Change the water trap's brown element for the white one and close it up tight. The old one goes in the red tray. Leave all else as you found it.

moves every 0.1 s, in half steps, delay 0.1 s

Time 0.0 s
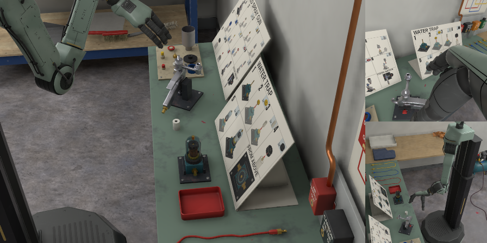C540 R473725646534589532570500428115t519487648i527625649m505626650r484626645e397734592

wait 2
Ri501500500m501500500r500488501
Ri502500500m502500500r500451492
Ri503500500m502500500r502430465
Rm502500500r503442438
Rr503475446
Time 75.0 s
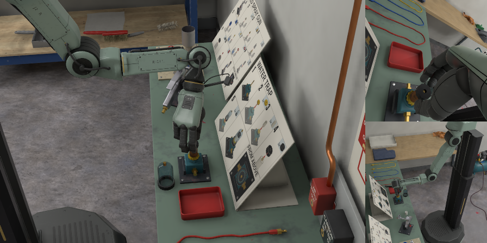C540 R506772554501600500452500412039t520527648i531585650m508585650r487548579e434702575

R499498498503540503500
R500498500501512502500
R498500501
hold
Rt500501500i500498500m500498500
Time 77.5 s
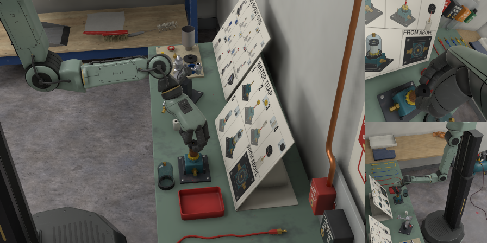C540 R506771554499600500573501432026t520533648i530578650m508578649r486551568e394714570

R502500499502446499500
R502500499502448499500
R500500500502450499500
R500500500500450500500
R500500500500450500500
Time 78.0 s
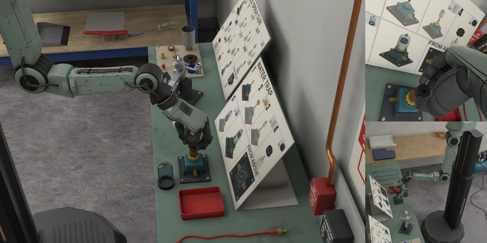C540 R506771554500600500597501476026t520533648i530578650m508578649r486552567e391714569

R500500500502450499500
R500500500502448499500
R500500500500446500500
R501500502500446500500
R501500502500442500500t499512497m500495499
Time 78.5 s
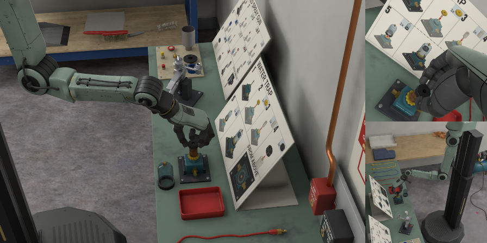C540 R506771554500600500597500526026t520533648i530578650m508578649r486552567e397714566

R500500500500436500500
R500500500500430500500
R503500500501426502500
R503500500501422502500
R501500502500418503500
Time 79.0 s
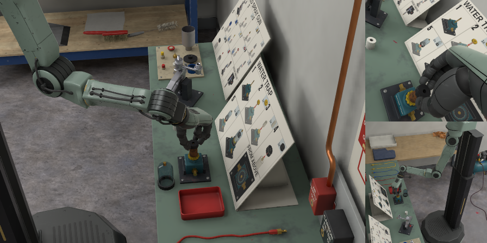C540 R506771554501600500561499579026t519533648i530578650m508578650r486552567e414709558

R501500502500416503500
R501500502500414503500
R501500502498414501500
R501500502498414501500
R501500502498414501500
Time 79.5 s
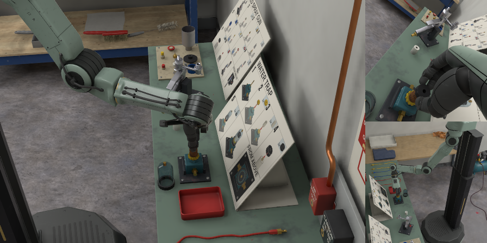C540 R506771554501600500484500599026t520533648i530578650m508578650r486552567e438697552

R501498502500414503500
R500498500498414501500
R498498501498414501500
R500496503497430503500
R500494503496466501500
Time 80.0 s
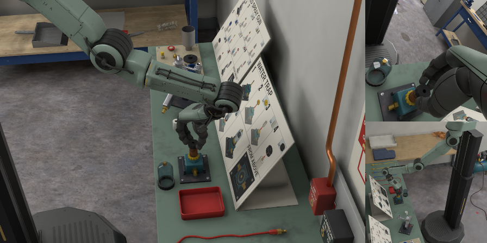C540 R506771554501600502418499557026t519533648i530578650m508578650r486552567e456684556

R498494501
hold
R500500500498500501500
hold
hold
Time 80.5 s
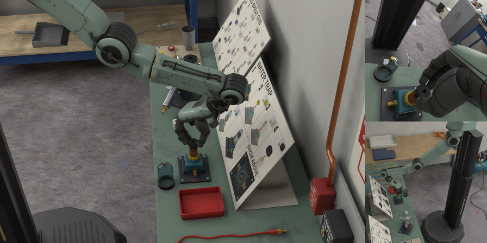C540 R506770554500600501413500549026t519533648i530578650m508579650r486552567e456684557

R500494500500526500500
R498486501500552500500
R494480505500560500500
R491478511500558500500t502512497m499494498
R484480522500550500500
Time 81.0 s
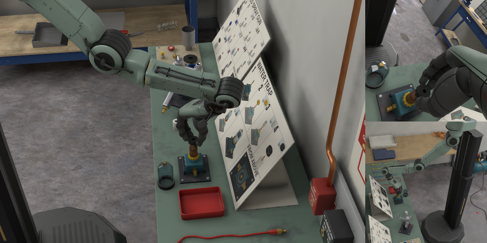C540 R506767555500600500436500577026t519533648i530578650m508579650r486552567e446692554

R478486532500542500500
R473494542501528502500
R471502546501514502500
R473514545500510500500
R474524541500512500500
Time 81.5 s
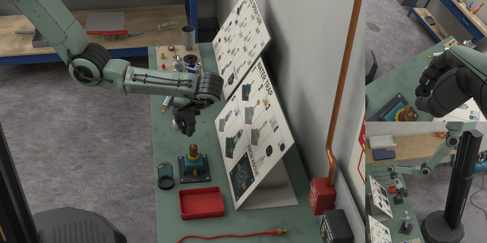C540 R499765565500600500460500592026t520533648i530578650m507579650r486552567e432702559

R479534537503526500500
R482540531502540499500
R483544523500546500500
R487548519500546500500
R491552514502546499500
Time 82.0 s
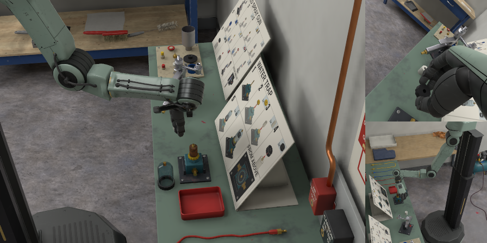C540 R494775574499600500491500600026t520533648i530578650m507579650r486552567e418709562

R492554512502548499500
R494552508500546497500
R495550504499544498500
R498544501499544498500
R500540500499544498500
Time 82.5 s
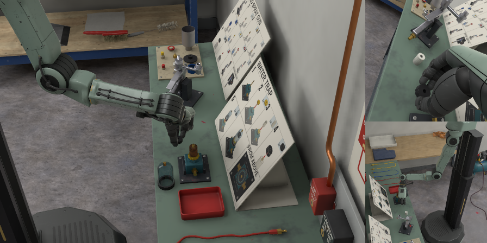C540 R492789576499600500535500594026t520533648i530578650m507579650r486552567e405712565

R500532500500540497500
R500524500500538497500
R500518500499530498500
R498514501499522498500
R500510500
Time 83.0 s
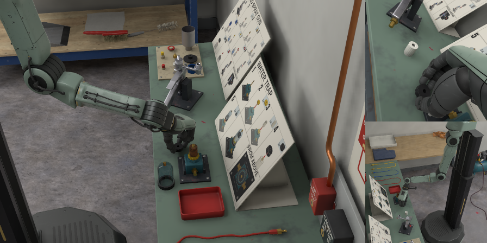C540 R492796576499600501562500578026t520533648i530578650m507579650r486552567e398714567

R499508498
hold
R500502500t500512497
hold
hold
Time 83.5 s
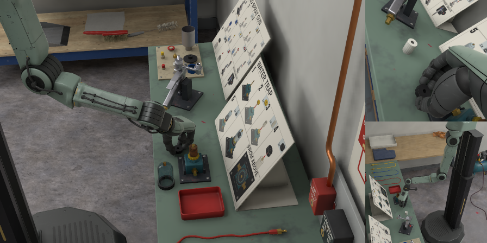C540 R492798576500600500566500575026t519533648i530578650m507578650r486552567e396714567

Rt500506499i500497499m500497499
Rt501500500i500500501m500499500
Rt500499500i500501500m500501500
hold
R500502500500498500500t500499500i500501500m500501500
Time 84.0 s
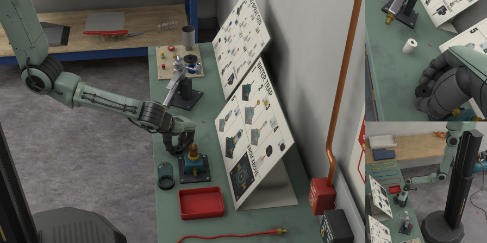C540 R492798576500600500566500575029t520531648i531580650m507580650r486552567e396714567

R500498500i500502500m500502500
R500484500t500496500i500504500m500505500
R500464500497498497500
R500440497491488489500i500503500m500503500r500498505
R502424493487474482500r500499506
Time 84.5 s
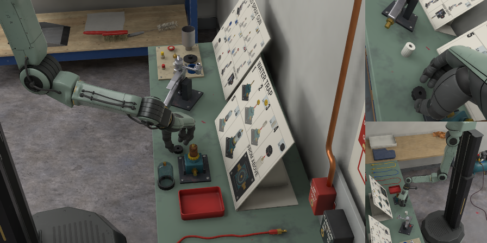C540 R493790576504600497562500578037t520528648i531584650m507585650r486551569e393714568

R507418481485466476500m501501500r500499506
R515418468485464473500r501499506
R523430453486462472500r501498505
R531446438488462471500r500498504
R538468428491464471500
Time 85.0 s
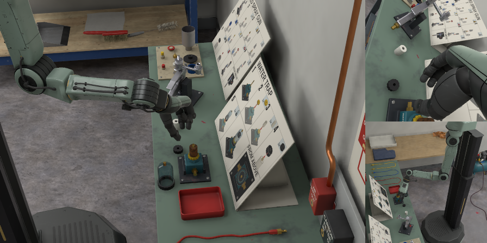C540 R498770565532594490532499595038t520528648i531585650m508585650r487549578e393714567

R538494428492468473500
R526524448494476481500r500500501
R513544475496486490500
R505542493498494494500
R500532497
